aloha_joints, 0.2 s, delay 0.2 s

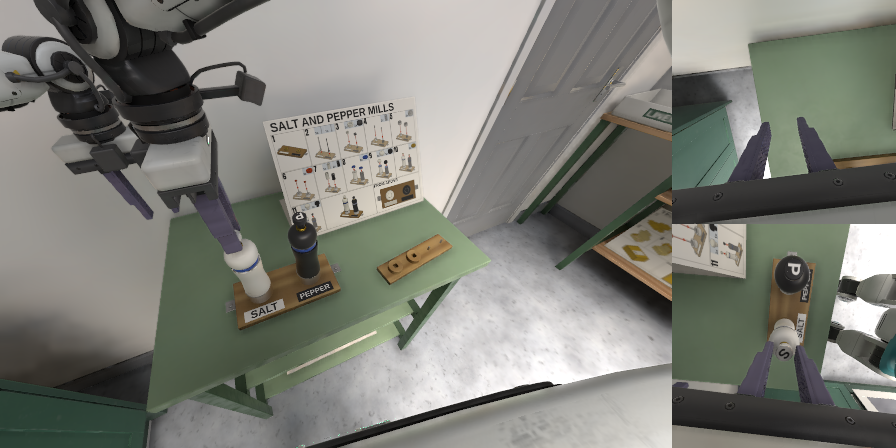R joints 136 -12 -122 74 -33 73 145, 408 96 204, 0 0 -100, -99 -14 0, 32. L joints 108 34 -110 65 -73 88 -140, 580 280 141, 0 0 -100, 21 -98 0, 40. Torso joints 361. Base. Camera 148 -17 471, 68 -14 -72, -21 -98 0
[1.889, 0.602, -1.914, 1.130, -1.266, 1.544, -2.450, 0.31, 2.369, -0.208, -2.126, 1.300, -0.571, 1.277, 2.533, 0.25, 0.361, 0.000, 0.000, 0.000]

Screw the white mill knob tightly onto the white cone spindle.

[1.889, 0.602, -1.914, 1.129, -1.266, 1.544, -2.450, 0.31, 2.298, -0.169, -2.033, 1.301, -0.694, 1.323, 2.094, 0.26, 0.361, 0.000, 0.000, 0.000]
